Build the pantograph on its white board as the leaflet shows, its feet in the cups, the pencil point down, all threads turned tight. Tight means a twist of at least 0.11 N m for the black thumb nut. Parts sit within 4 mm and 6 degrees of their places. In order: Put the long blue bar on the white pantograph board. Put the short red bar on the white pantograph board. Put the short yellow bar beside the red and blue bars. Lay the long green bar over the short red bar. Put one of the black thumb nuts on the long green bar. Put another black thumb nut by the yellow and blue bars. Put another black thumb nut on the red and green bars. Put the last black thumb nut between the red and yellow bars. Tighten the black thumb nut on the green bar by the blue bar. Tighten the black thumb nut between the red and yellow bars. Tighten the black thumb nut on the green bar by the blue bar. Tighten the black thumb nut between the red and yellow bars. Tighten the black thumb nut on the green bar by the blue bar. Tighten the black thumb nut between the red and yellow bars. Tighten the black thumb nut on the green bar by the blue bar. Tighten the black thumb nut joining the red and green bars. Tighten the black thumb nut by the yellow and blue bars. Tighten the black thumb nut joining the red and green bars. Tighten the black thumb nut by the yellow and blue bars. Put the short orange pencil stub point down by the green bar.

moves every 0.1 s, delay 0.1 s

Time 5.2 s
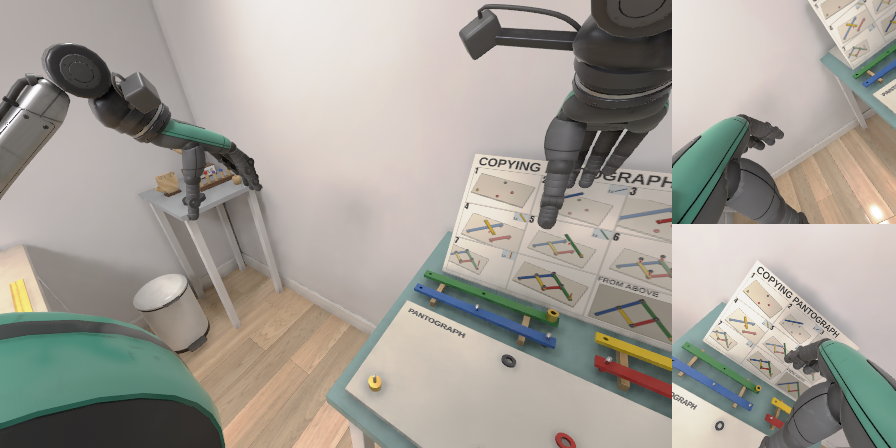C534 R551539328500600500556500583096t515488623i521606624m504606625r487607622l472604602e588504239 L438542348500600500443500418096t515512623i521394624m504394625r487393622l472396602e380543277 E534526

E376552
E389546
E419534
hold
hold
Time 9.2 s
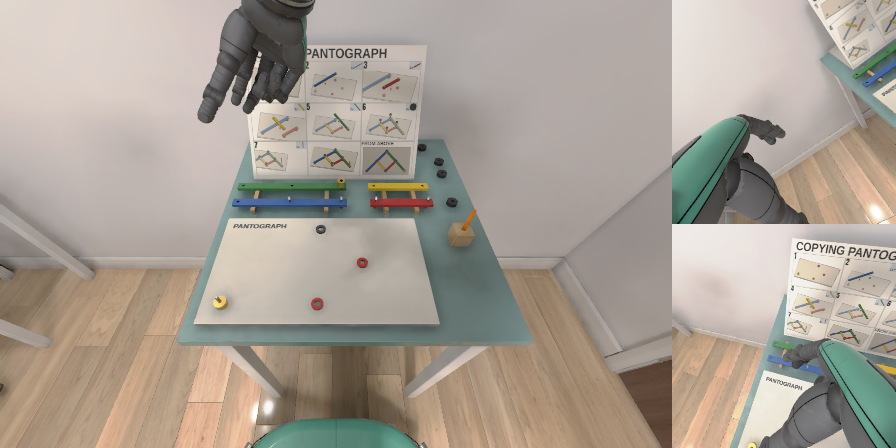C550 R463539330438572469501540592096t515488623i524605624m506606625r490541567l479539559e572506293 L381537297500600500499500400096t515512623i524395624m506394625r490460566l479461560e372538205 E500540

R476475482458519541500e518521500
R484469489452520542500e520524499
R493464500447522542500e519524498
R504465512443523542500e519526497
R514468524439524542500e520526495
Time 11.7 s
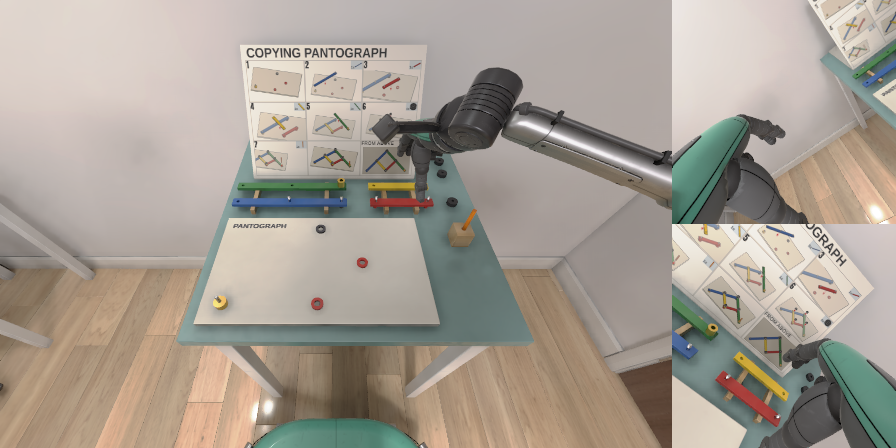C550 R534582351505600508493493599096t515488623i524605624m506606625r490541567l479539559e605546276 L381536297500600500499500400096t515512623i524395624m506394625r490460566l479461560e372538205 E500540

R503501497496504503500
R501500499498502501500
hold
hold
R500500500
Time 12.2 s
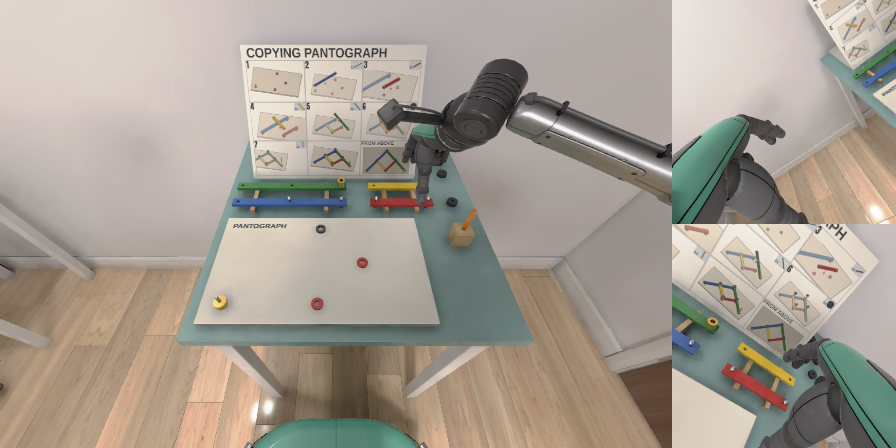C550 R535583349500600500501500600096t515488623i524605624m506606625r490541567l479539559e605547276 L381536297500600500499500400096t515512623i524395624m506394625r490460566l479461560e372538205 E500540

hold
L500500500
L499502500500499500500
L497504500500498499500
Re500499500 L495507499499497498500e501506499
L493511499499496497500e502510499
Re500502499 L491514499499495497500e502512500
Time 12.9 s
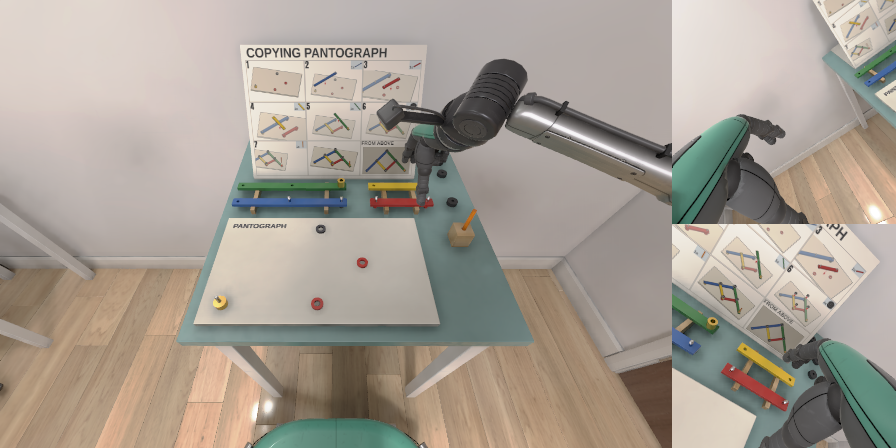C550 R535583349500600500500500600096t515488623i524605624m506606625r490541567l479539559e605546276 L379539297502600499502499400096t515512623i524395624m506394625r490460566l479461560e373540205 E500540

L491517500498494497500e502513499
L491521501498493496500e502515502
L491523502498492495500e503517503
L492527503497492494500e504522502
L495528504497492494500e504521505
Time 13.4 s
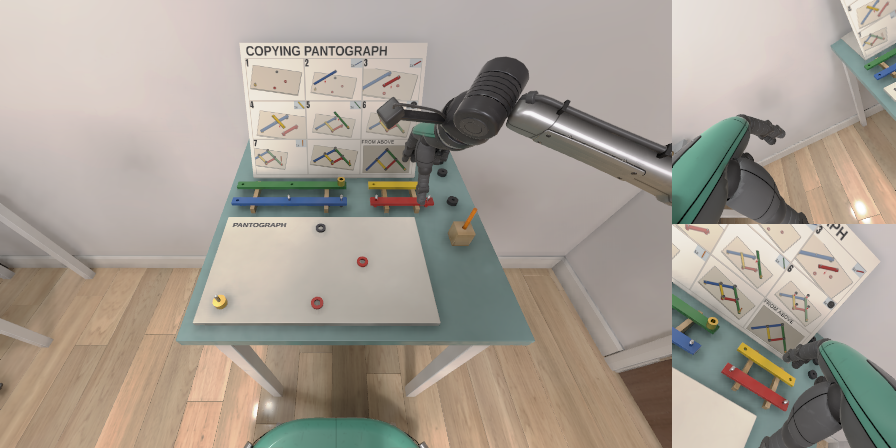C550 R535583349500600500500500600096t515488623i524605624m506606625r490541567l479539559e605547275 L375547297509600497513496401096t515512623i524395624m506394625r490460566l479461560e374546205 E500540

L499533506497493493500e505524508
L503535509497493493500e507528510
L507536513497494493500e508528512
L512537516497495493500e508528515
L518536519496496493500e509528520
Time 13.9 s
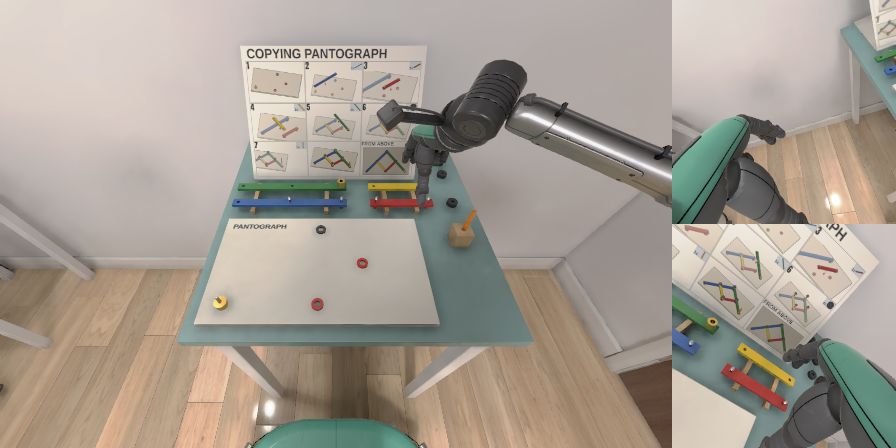C550 R535583349500600500500500600096t515488623i524605624m506606625r490541567l479539559e605547276 L376567302523597493525487404096t515512623i524395624m506394625r490460566l479461560e377562211 E500540

L525534523496498494500e510528524
L531532526497499494500e512527527
L537530528498500495500e513526529
L542524531498502496500e514523533
L548519532499504498500e514520536
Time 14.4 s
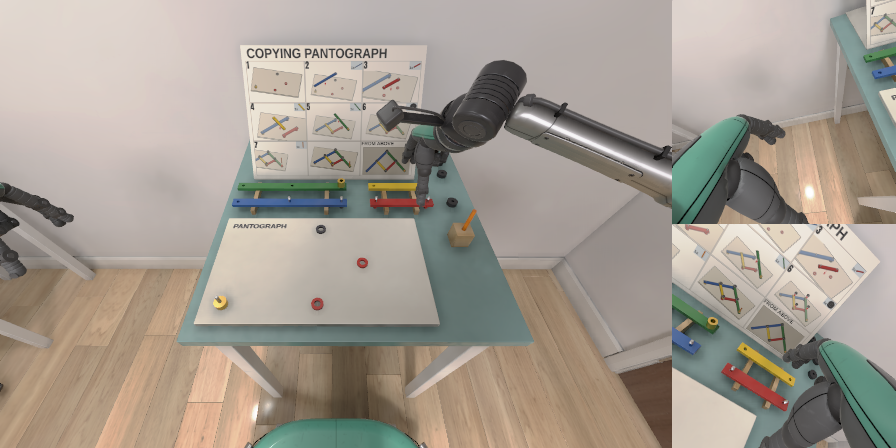C550 R535583349500600500500500600096t515488623i524605624m506606625r490541567l479539559e605547276 L389582313532594488526479406096t515512623i524395624m506394625r490460566l479461560e382573221 E500540

L551514533499504499500e515516538
L555510532500505500500e516513539
L556503531501506502500e517509539
L557500528502507503500e517506539
L556495526503507505500
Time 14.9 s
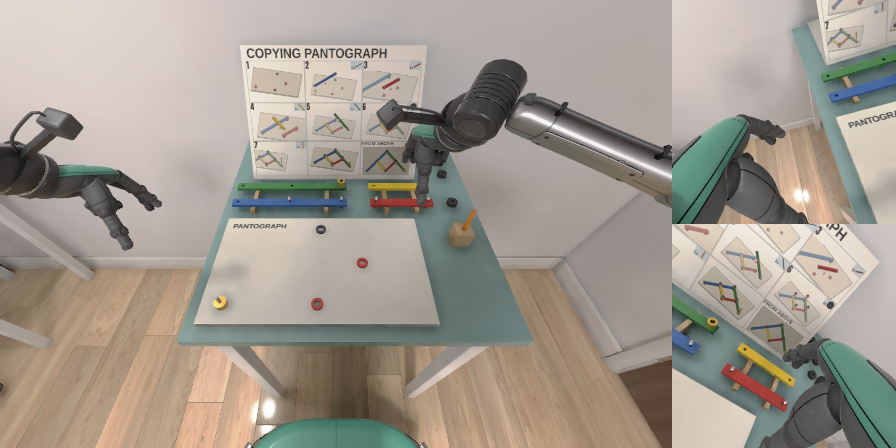C550 R535583349500600500500500600096t515488623i524605624m506606625r490541567l479539559e605547276 L418588330531594483517477404096t515512623i524395624m506394625r490460566l479461560e391580245 E500540

L554493523504506506500
L552490520505506506500
L549489516505506506500e514493532
L545487513506506507500e512490530
L540487511506505507500e511489527
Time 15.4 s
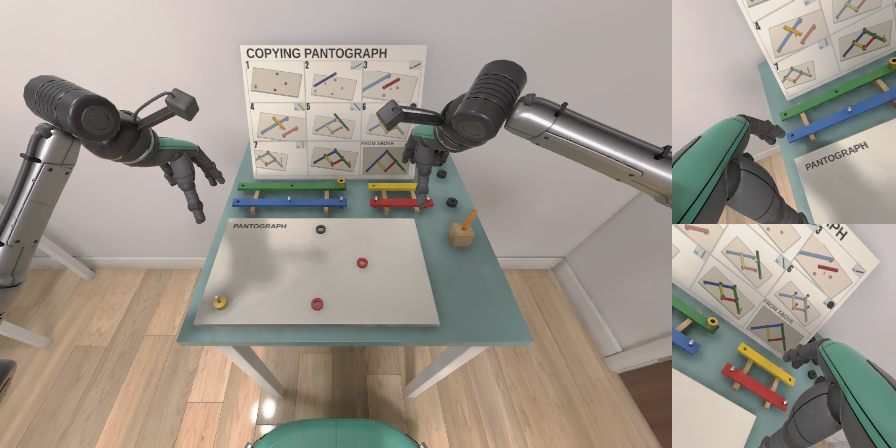C550 R535583349500600500500500600096t515488623i524605624m506606625r490541567l479539559e605547276 L443584341518597487508485401096t515512623i524395624m506394625r490460566l479461560e399577263 E500540

L536488509506505507500e511489524
L531489507506504507500e510489521
L526490505506504506500e509489517
L522491504505503505500e508491515
L518492503504502504500e506491512
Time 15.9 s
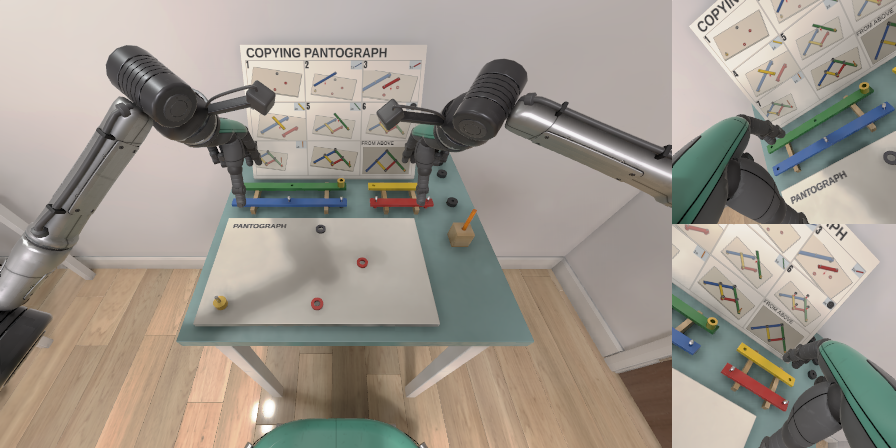C550 R535583349500600500500500600096t515488623i524605624m506606625r490541567l479539559e605547276 L459579346505600496502496400096t515512623i524395624m506394625r490460566l479461560e404572274 E500540

L513495502503502503500e505493509
L509496502502501502500e503495506
L504498501501501501500
L501499500501500501500
hold
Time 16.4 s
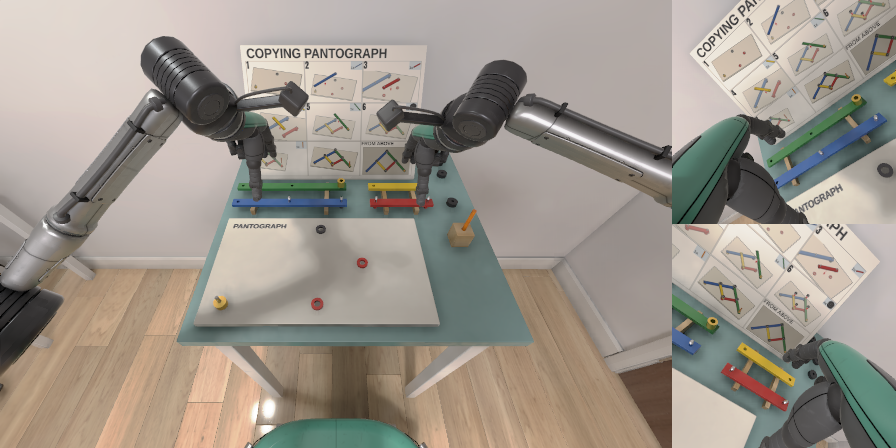C550 R535583349500600500500500600096t515488623i524605624m506606625r490541567l479539559e605547276 L464577347500600499500499400096t515512623i524395624m506394625r490460566l479461560e405570277 E500540

hold
L503508504t500496501i500507501m500504500
L506518510t500491501i500512501m500509500
L510532518t500489501i500514501m500512500
L512541524t500487500i500512500m500512500
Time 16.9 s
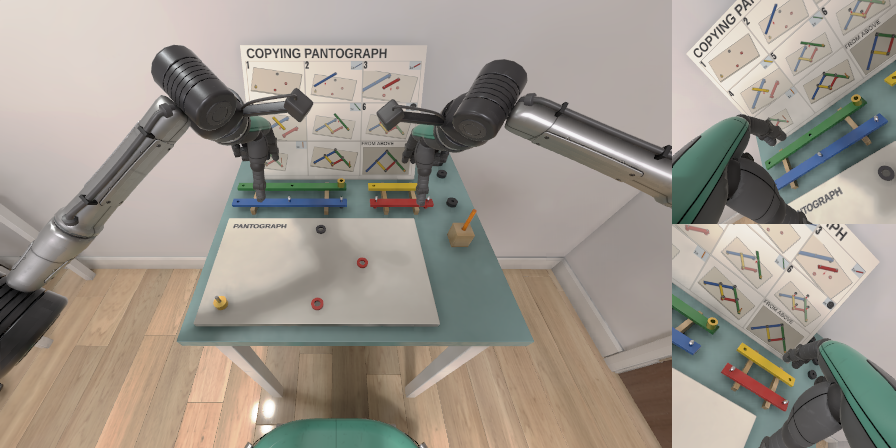C550 R535583349500600500500500600096t515488623i524605624m506606625r490541567l479539559e605547276 L465580349500600500500500400094t515508624i524402625m506398625r490460566l479461560e406571277 E500540

L514545525t500488500i500511500m500512500
L513542524500500499500t500487500i500511500m500512500
L510533518t500486500i500511500m500512500
L506522512t500487500i500511500m500512500
L503511505t500490500i500505500m500511500
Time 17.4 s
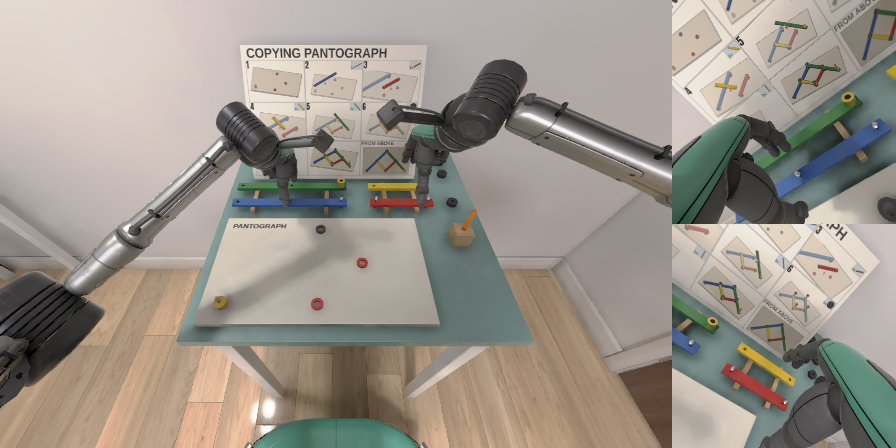C550 R535583349500600500500500600096t515488623i524605624m506606625r490541567l479539559e605547276 L471600360500600499500499400056t515489624i524420626m506417625r490460566l479461560e414576277 E500540

L501503502t500498500i500504500m500505500
Lt500498500i500502500m500504500
L500499500i500503500l500500499
Lt501488498i499507499m500506499r500500498l500500498
Lt500499500i500501500m500501500r499500500l500500499
L500502500i500499500m500499500r500500501
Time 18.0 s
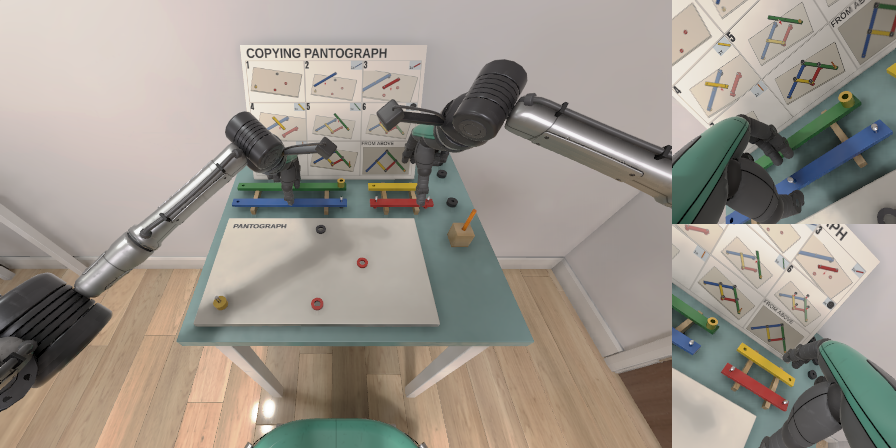C550 R535583349500600500500500600096t515488623i524605624m506606625r490541567l479539559e605547276 L472603362500600500500500400030t516475624i523431625m506430625r490460565l479461559e415576277 E500540

L500508500r500500501l500500501
L500512500499501501500t500502500i500498500
L500514500
L500513500
L500513500
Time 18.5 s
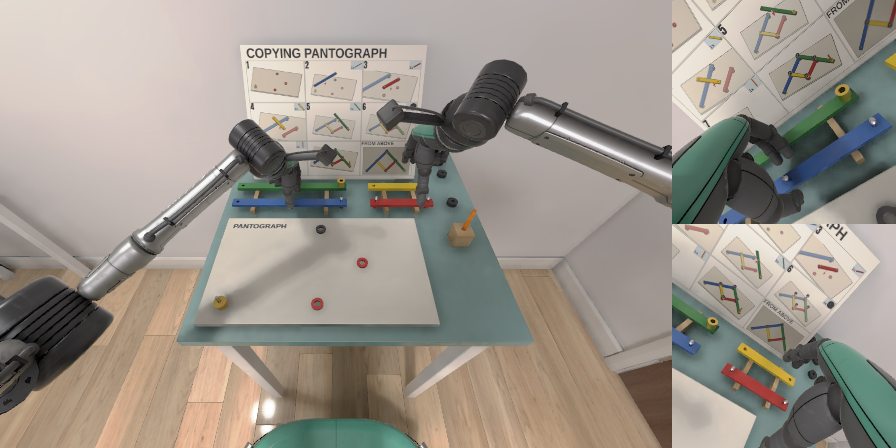C550 R535583349500600500500500600096t515488623i524605624m506606625r490541567l479539559e605547276 L472607362500600499499499400036t515479624i524428625m506428625r490460566l478461560e415577277 E500540

L499509500
L500504500
hold
hold
hold
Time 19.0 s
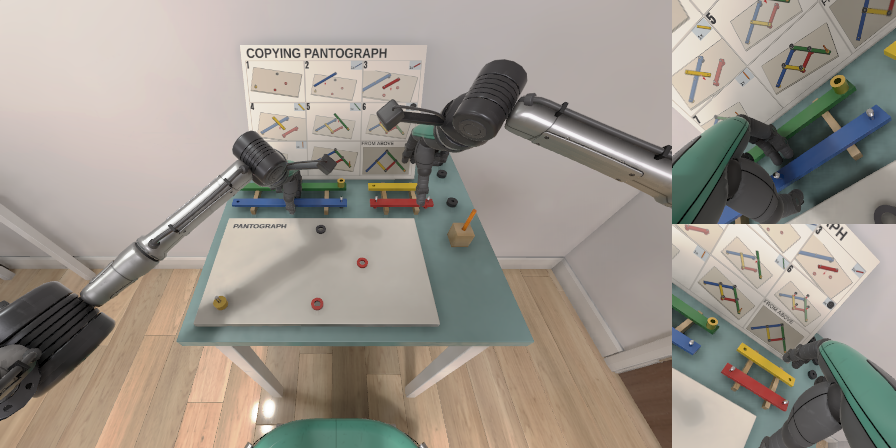C550 R535583349500600500500500600096t515488623i524605624m506606625r490541567l479539559e605547276 L472611362499600499499499400036t515479624i524428625m506428625r490460566l478461560e415578276 E500540

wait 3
Lt500495500i500505500m500505500
hold
Li500505500
Lt500497500i500505500m500505500
Lt500497500i500505500m500505500
Lt500497500i500505500m500505500
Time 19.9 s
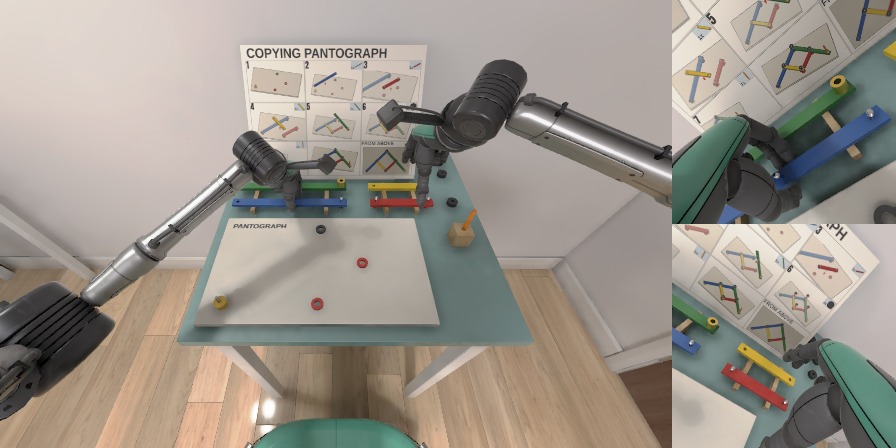C550 R535583349500600500500500600096t515488623i524605624m506606625r490541567l479539559e605547276 L472611362499600499499499400023t515473624i524435626m506435625r490460566l478461560e415578276 E500540

Lt500497500i500506500m500505500
Lt500497500i500506500m500505500
Lt500501500i500501500m500505500
Lt500496499i500502499m500501499
Lt501487497i499506498m500504498r500499498l500499498
Lt502479494i498510497m500507496r500500497l501500497
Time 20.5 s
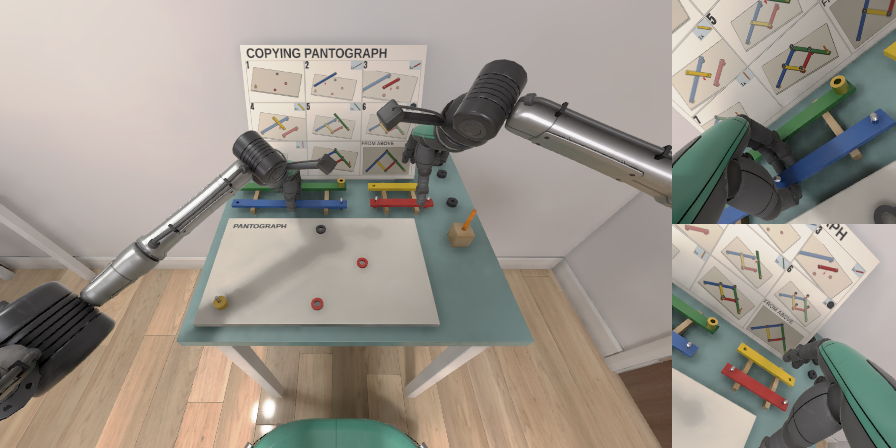C550 R535583349500600500500500600096t515488623i524605624m506606625r490541567l479539559e605547276 L472611362499600499499499400018t515473624i524440626m506440626r490460566l478461560e415578276 E500540

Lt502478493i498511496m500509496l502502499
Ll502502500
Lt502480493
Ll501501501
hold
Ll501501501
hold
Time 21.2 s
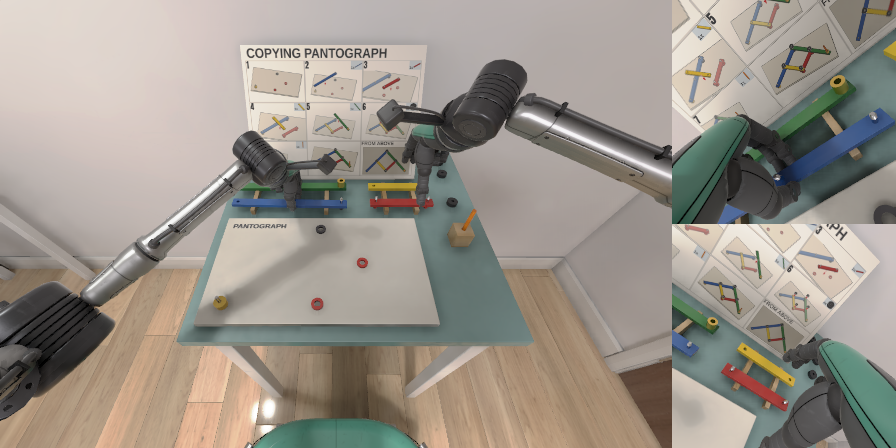C550 R535583349500600500500500600096t515488623i524605624m506606625r490541567l479539559e605547276 L472611362499600499499499400015t516470624i524440625m506440625r490460564l480464559e415578276 E500540

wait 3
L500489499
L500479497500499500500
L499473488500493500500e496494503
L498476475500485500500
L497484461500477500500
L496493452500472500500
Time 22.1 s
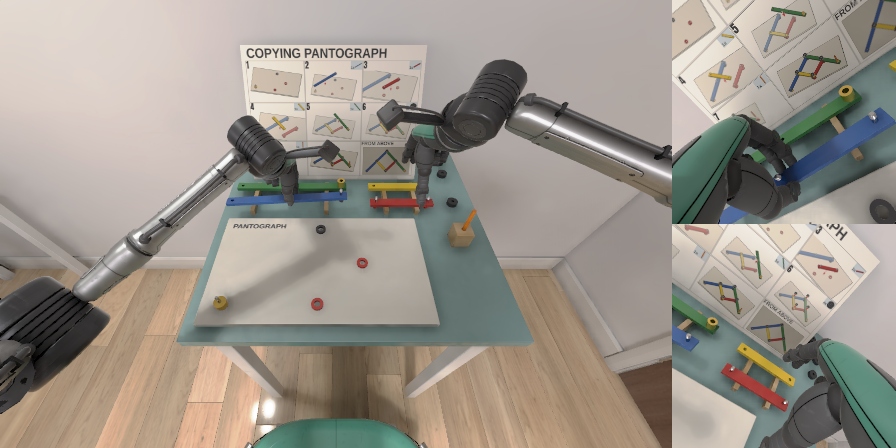C550 R535583349500600500500500600096t515488623i524605624m506606625r490541567l479539559e605547276 L471602357500600499509499400015t516470624i524440625m507440625r490460564l480464559e414577276 E500540

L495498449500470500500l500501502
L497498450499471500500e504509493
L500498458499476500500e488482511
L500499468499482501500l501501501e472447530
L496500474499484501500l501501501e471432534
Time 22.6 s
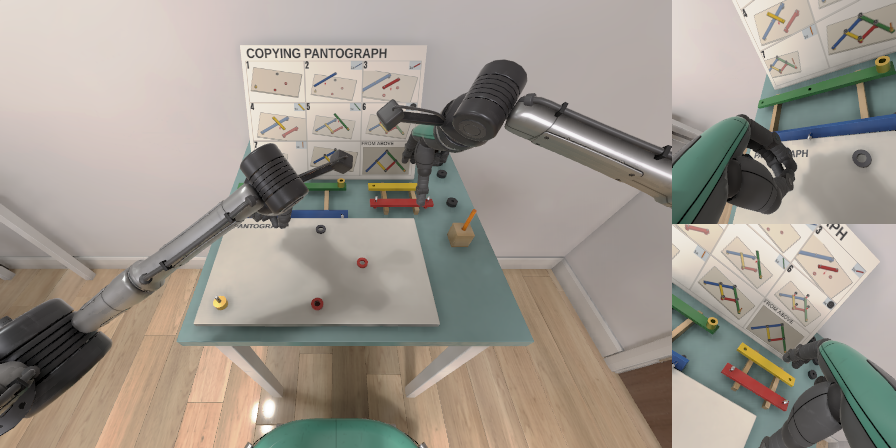C550 R535583349500600500500500600096t515488623i524605624m506606625r490541567l479539559e605547276 L470600334501600500553500415000t516456620i523447623m506448622r490460564l480465560e413580273 E500540

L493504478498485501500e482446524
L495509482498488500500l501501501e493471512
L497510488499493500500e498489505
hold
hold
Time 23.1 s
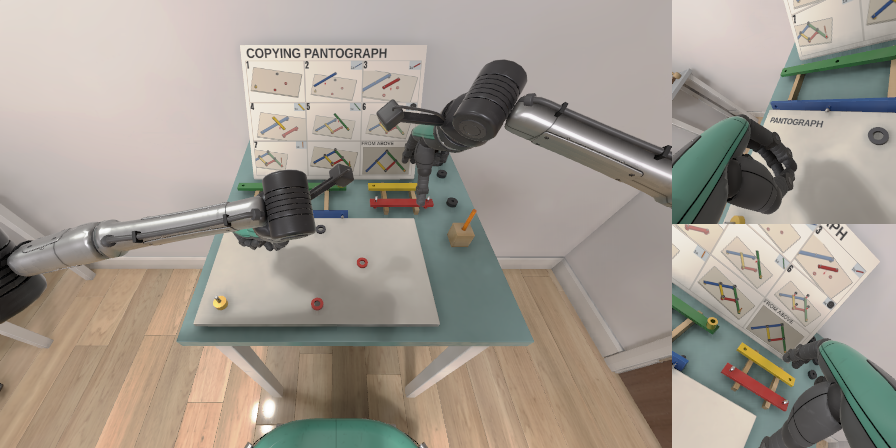C550 R535583349500600500500500600096t515488623i524605624m506606625r490541567l479539559e605547276 L468602324500600500570500429000t516455620i523447623m506448622r490460564l480466562e405558283 E500540

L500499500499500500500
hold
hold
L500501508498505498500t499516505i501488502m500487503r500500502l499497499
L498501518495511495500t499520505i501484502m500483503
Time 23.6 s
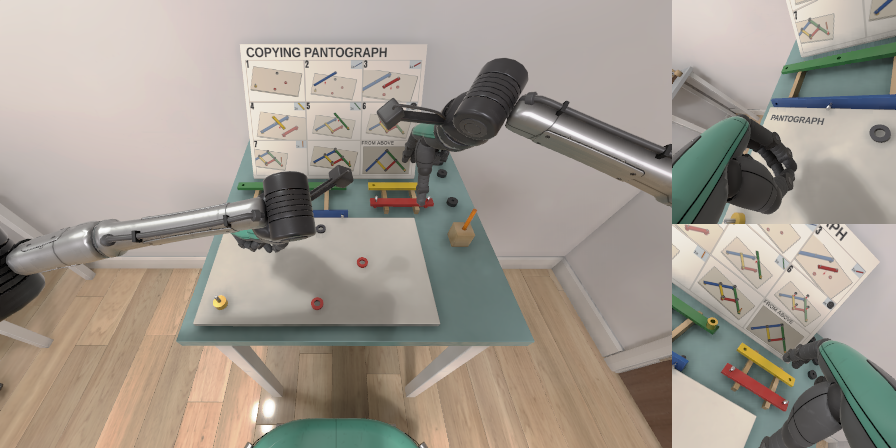C550 R535583349500600500500500600096t515488623i524605624m506606625r490541567l479539559e605547276 L468602323500600499570500429000t516456620i523447623m506447622r490460564l480466562e404558283 E500540

L495502532491518493500
L494503542487525491500m500493501r500500501l500498500
L494504552484531491500
L495504557482533491500e510488511
L496504554482531493500l500499500
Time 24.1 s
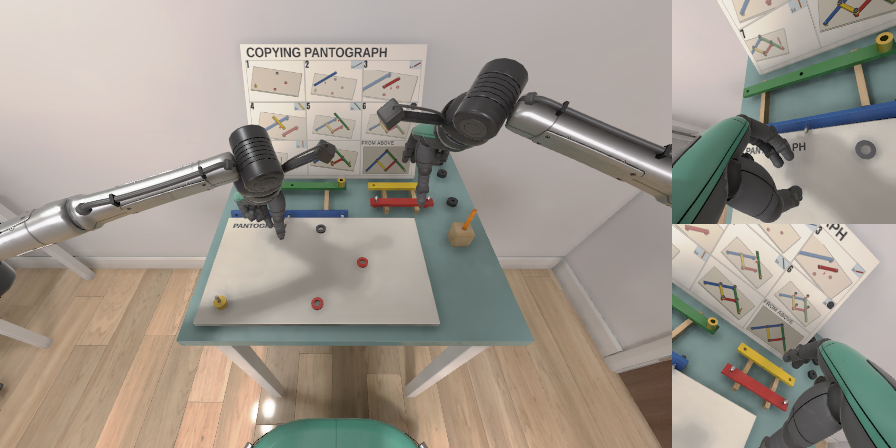C550 R535583349500600500500500600096t515488623i524605624m506606625r490541567l479539559e605547276 L467604339508597479541478412029t515475624i524431625m506431625r490460566l479463561e401554282 E500540

L497503546485527496500
L498503532489520498500l500499499
L499501521493513499500
L500501510497507499500
L500500503
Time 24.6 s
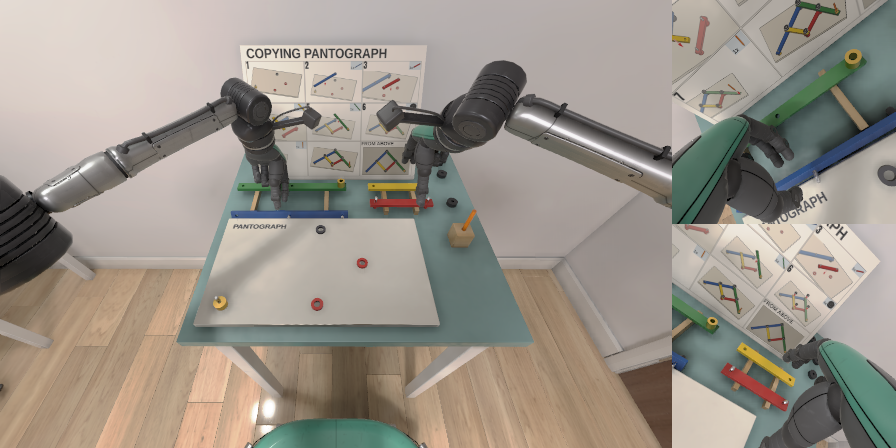C550 R535584349500600500500500600096t515488623i524605624m506606625r490541567l479539559e605547275 L465605359501588453502453412030t515476625i524431625m506431625r490460566l479461560e414551291 E500540

hold
hold
L499503495503499501500t500497500i500502500m500502500
L498507490504499501500t500495500i500504500m500505500
L497511489504499500500i500504500
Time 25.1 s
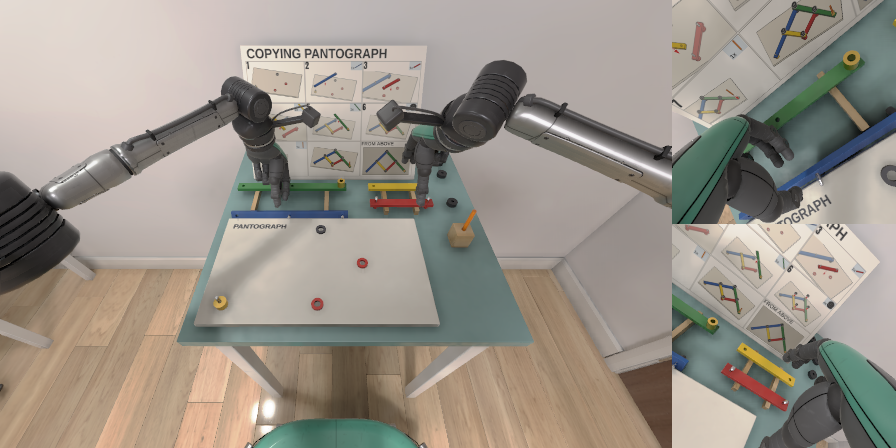C550 R535583349500600500500500600096t515488623i524605624m506606625r490541567l479539559e605547276 L464607358500589455500455411028t515474625i524432625m506432625r490460566l479461560e412552290 E500540

L498512492503500500500t500497499i500501500m500501500
L499512496502500500500t500490497i499504499m500504498r500499498l500499498
L500509499t500498500i500501500m500501500r500499500l500500499
L500506500t500493498i500504499m500504499r500500499l500500499
Lt501489497i499506499m500506499r500500497l500500497
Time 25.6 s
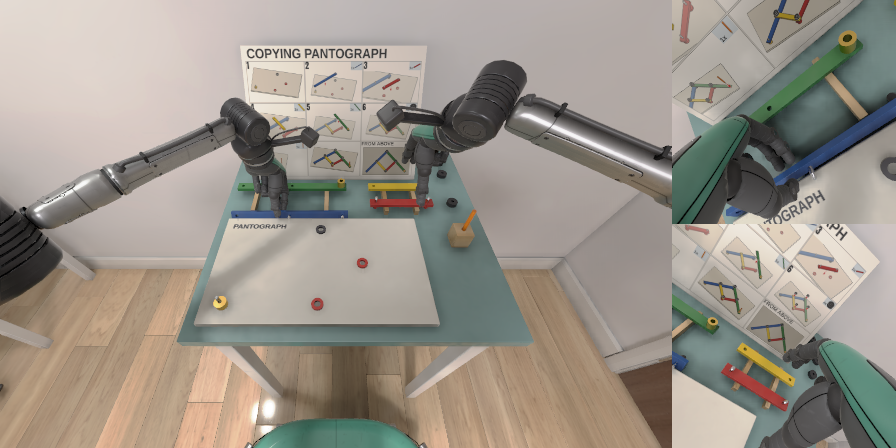C550 R535583349500600500500500600096t515488623i524605624m506606625r490541567l479539559e605547276 L464612356500591459501459409014t516466623i523436625m506437624r490459565l479461559e409554288 E500540

Lt500504501i500499501m500499501r500500501l500500501
hold
Lt499511503i501496501m500495501r500500502l500500502
Lt499505501m500498500r500500501
hold
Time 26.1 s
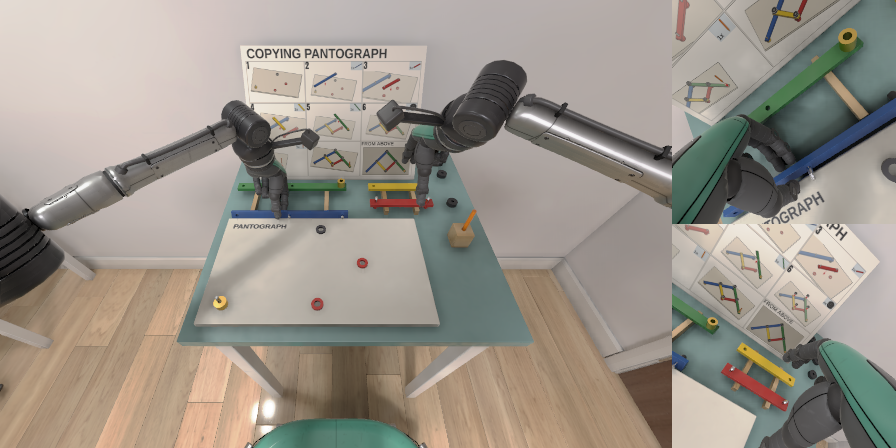C550 R535583349500600500500500600096t515488623i524605624m506606625r490541567l479539559e605547276 L464612356500591459501459409020t515470624i524436626m506436625r490460566l478461559e410554288 E500540

hold
Lt500496500i500503500m500502500l501500500
Lt500494500i500505500m500505500
Lt500494500i500505500
Lt500495500i500506500m500505500
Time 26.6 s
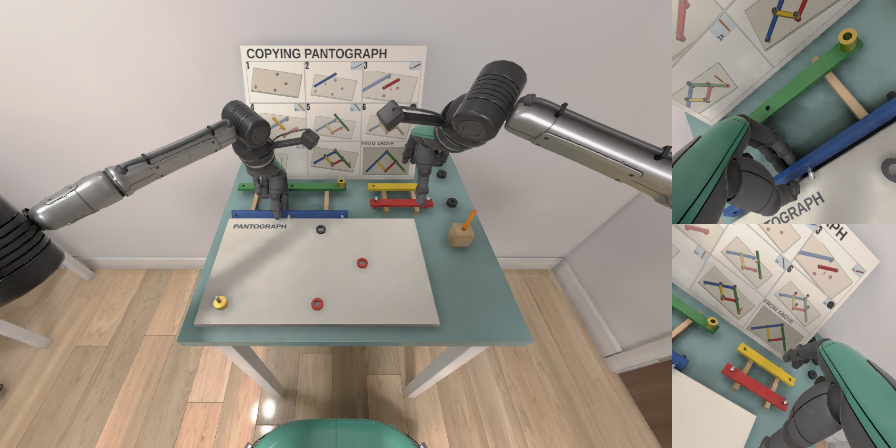C550 R535583349500600500500500600096t515488623i524605624m506606625r490541567l479539559e605547276 L464612356500591459501459409012t515466625i524440626m506439625r490460566l479461559e410554288 E500540

Lt500495500i500506500m500505500
Lt500495500i500506500m500505500
Lt500499500i500501500m500505500
Lt500495498i499504499m500502499
Lt501486495i498507497m500505497r500500498l500500498
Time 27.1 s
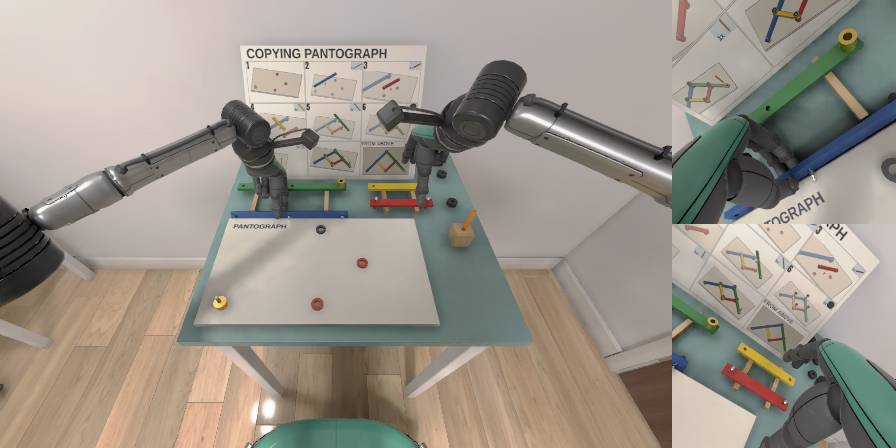C550 R535583349500600500500500600096t515488623i524605624m506606625r490541567l479539559e605547276 L464612356500591459501459409006t515464625i524444626m506444626r490460566l479461559e410554288 E500540

Lt502479491i498511495m499508495r500500497
Lt503477491i498512495m499509495l502502499
Lt503478491
hold
Ll501501501
Ll501501502
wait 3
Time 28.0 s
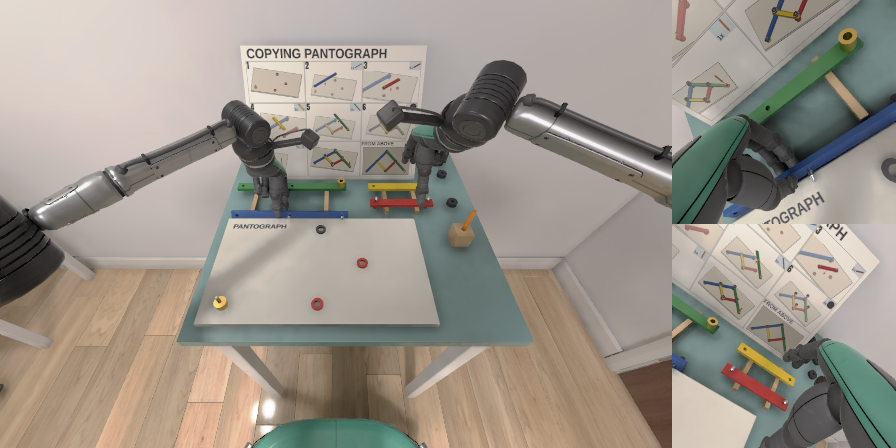C550 R535583349500600500500500600096t515488623i524605624m506606625r490541567l479539559e605547276 L464612356500591459501459409003t515462624i525445625m506444625r491460563l481464560e410554288 E500540

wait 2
L500494502
L500489505499500500500
L499483508493500500500
L498483509486500500500
L498489511482500500500
L498499512481501500500
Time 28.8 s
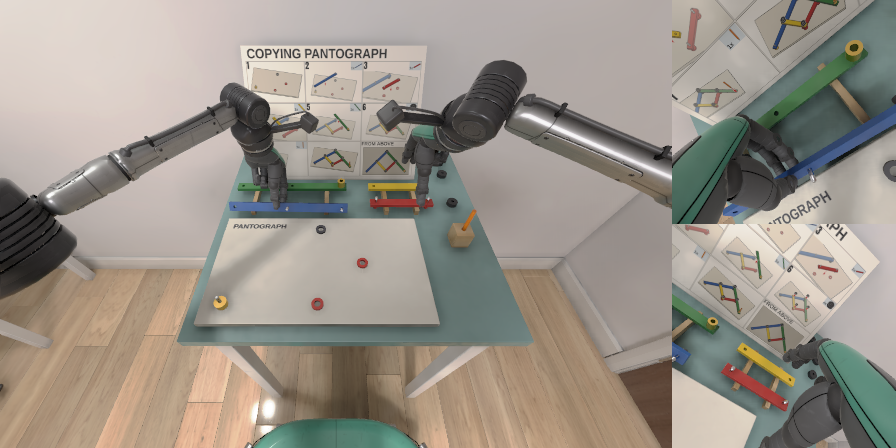C550 R535583349500600500500500600096t515488623i524605624m506606625r490541567l479539559e605547276 L463606359501585447501447415003t515462624i525445625m506444625r491460563l481464560e419550293 E500540

L499506509485501500500
L499509505492500500500
L498508502497499501500
L499504500
Ll500502501
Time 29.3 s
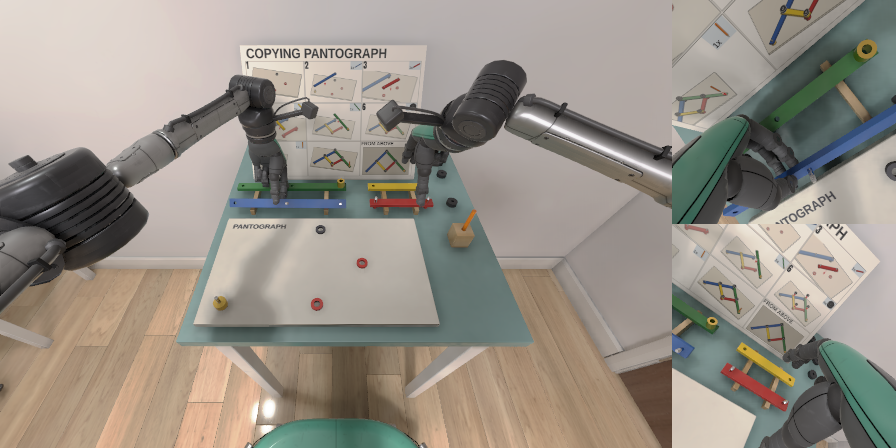C550 R535583349500600500500500600096t515488623i524605624m506606625r490541567l479539559e605547276 L463608362500574433500433426003t515462624i525445625m506444625r491460563l481464560e433548297 E500540

Lm500507496
L499501500l500501502
Ll501501502
Lt501489496i498506498m500504498l501500501
Lt500501500i499500500m499500500l500500499
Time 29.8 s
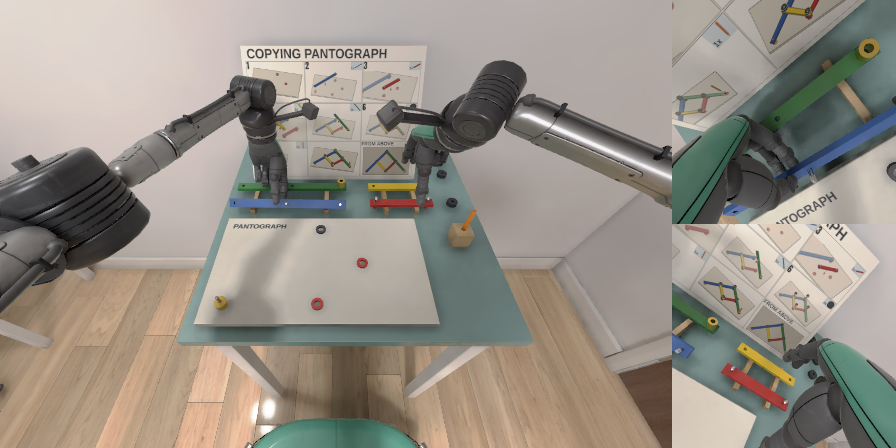C550 R535583349500600500500500600096t515488623i524605624m506606625r490541567l479539559e605547276 L463608362500574433501433426003t515462624i525445625m506444625r491460563l480466561e433548297 E500540

Li500499500m500499500
Lt500501500i500498500m500498500
L499500501502501499500t500501500i501498500m500497500
L499497503506500499500t500502500i500497500m500496500
L500494503509500500500t500507499i500493499m500491500r500500501l500498500
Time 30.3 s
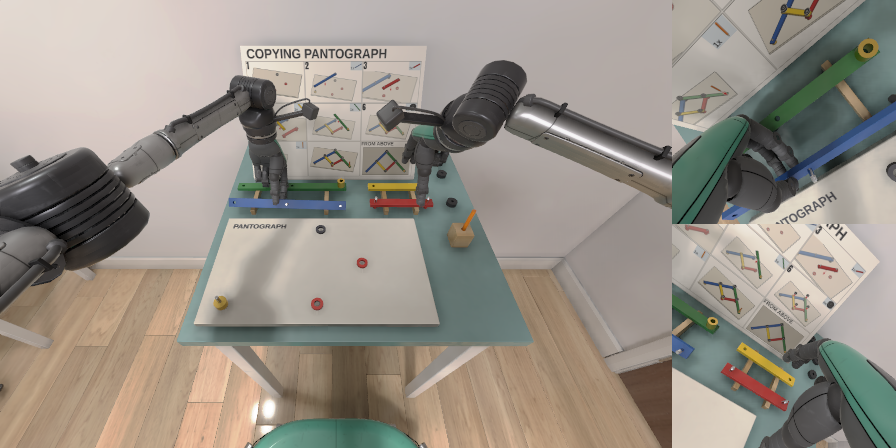C550 R535583349500600500500500600096t515488623i524605624m506606625r490541567l479539559e605547276 L463608362500576435500435424008t515465625i525442626m506442625r490460563l480466560e430549297 E500540

L500491503510500500500t500505500i499494500r500500502
L500490503512500500500m500496500e474498494
L499488503515500500500r500500502l500498500
L501486501519500500500
L503484499522500500500
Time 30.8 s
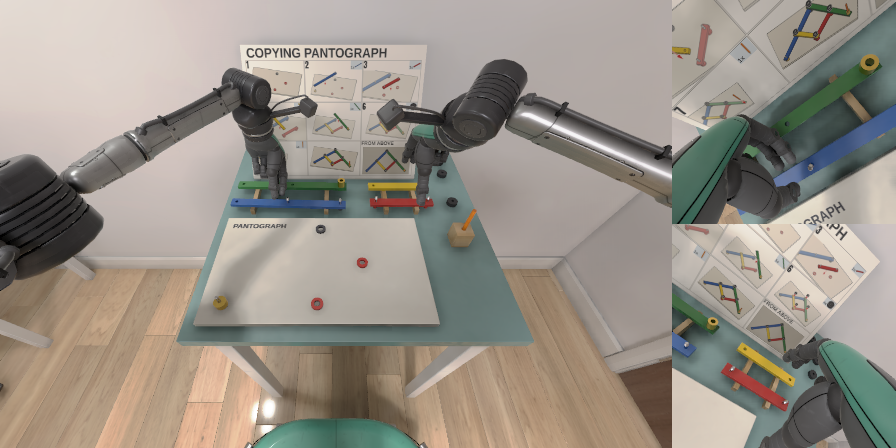C550 R535583349500600500500500600096t515488623i524605624m506606625r490541567l479539559e605547276 L463604364500587450500450413020t515470624i524436626m506435625r491460565l479464560e419548294 E500540

L508490494524500500500l500499500
L515499489525500499500l500499500
L519505487523500499500
L517506489518500499500
L512504492511500500500l500499499
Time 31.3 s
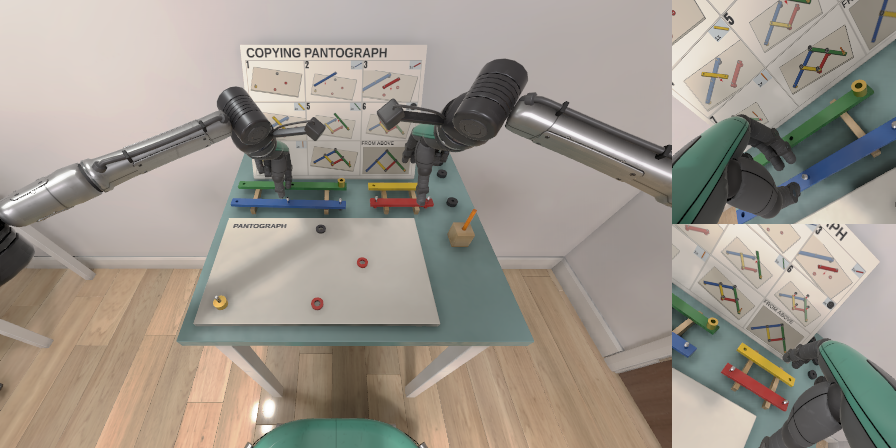C550 R535583349500600500500500600096t515488623i524605624m506606625r490541567l479539559e605547276 L469602362500600493500493400020t515470625i524436626m506435625r491460566l479462560e404552285 E500540

L505502496505500500500
hold
hold
hold
Lt500505500i500495500m500495501
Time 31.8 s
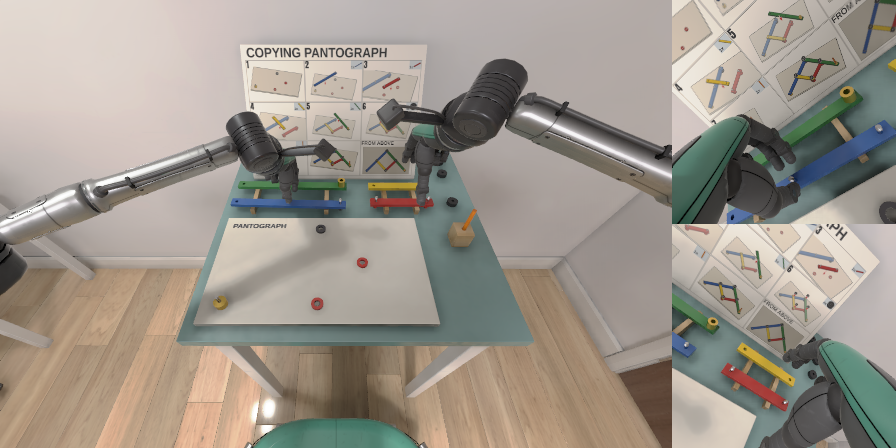C550 R535583349500600500500500600096t515488623i524605624m506606625r490541567l479539559e605547276 L471603361500600500500500400020t515470625i524436626m506435625r491460566l479461559e403553284 E500540

Lt500508500i500492500m500492501
L500500500
L500501500
L500505500500501500500
L500510500
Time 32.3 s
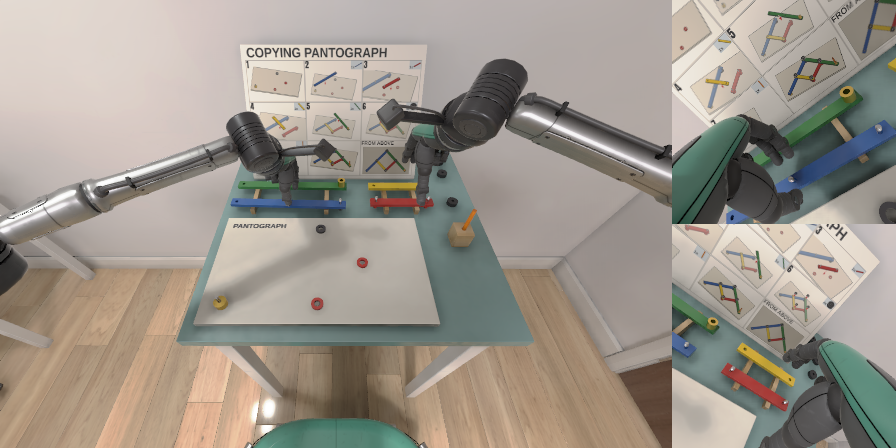C550 R535583349500600500500500600096t515488623i524605624m506606625r490541567l479539559e605547276 L471603361500600500500500400035t515478624i524428626m506428626r491460566l479461559e403553284 E500540

L500513500500502500500e500501499
L501513499500502500500
L500512499500502500500
L501512499500502500500
L500507500
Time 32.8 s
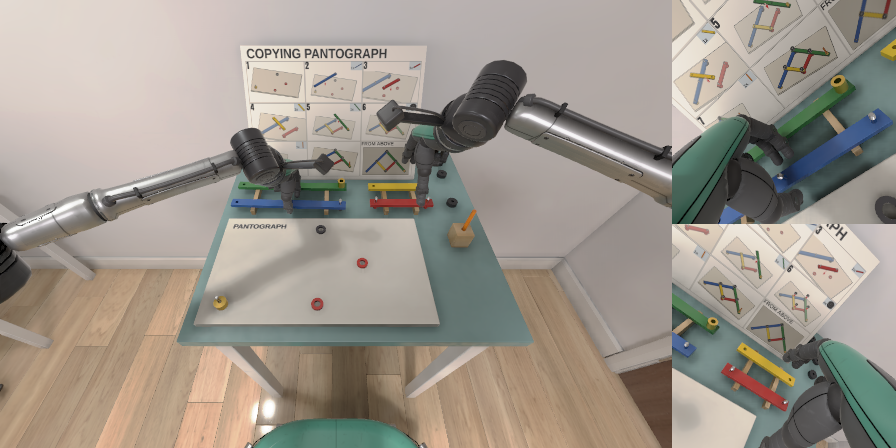C550 R535583349500600500500500600096t515488623i524605624m506606625r490541567l479539559e605547276 L471611361499600499496499400036t515478624i524428626m506428626r491460566l479461559e403555284 E500540

L500503500
hold
hold
L500499500t500496500i499504500m500504500
Lt500494500i499506500m500506500
Lt500494500i500506500
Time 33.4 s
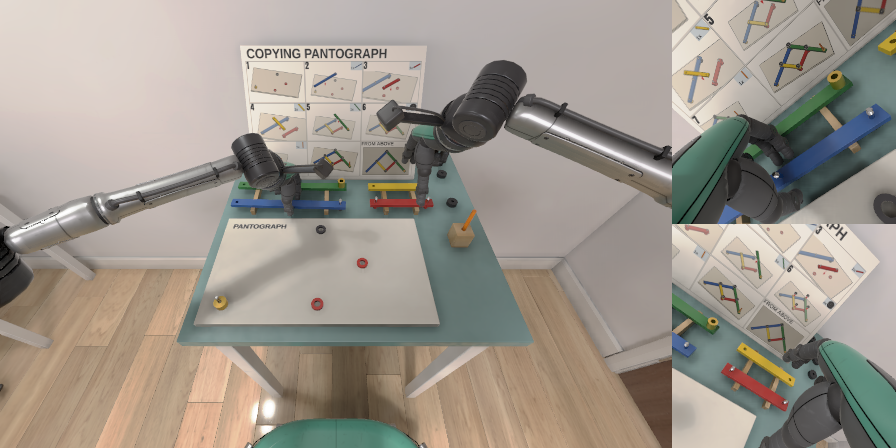C550 R535583349500600500500500600096t515488623i524605624m506606625r490541567l479539559e605547276 L471611361499600500496500400032t515477625i524430626m506429626r491460566l479461559e403556284 E500540

Lt500495500i500506500m500506500
Lt500495500i500506500m500506500
Lt500496500i500506500m500506500
Lt500496500i500507500m500506500
Lt501496499i500503499m500503499
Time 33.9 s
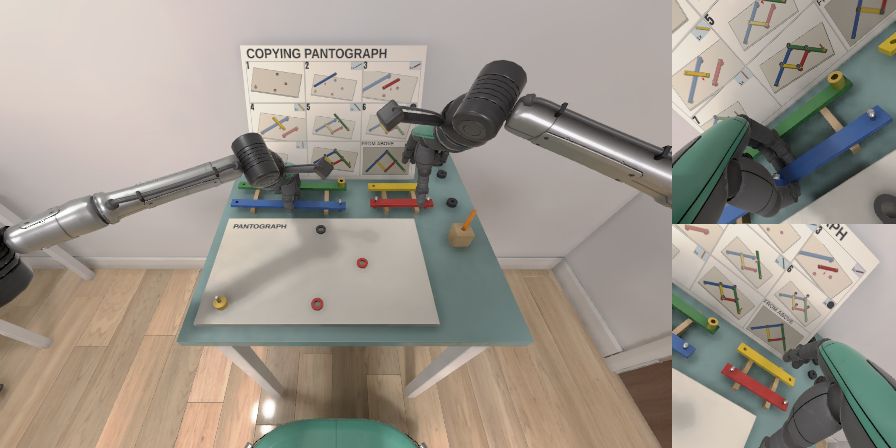C550 R535583349500600500500500600096t515488623i524605624m506606625r490541567l479539559e605547276 L471611361499600500496500400017t515471625i524439626m506438626r491460566l479461559e403556284 E500540

Lt501487496i499506498m500505497r499500498l500500499
Lt502479492i498508496m500508495r500500497l500500497
Lt502477492i498510496m500510495l501500497
Li498512496m500511495r500500497
Ll502502500
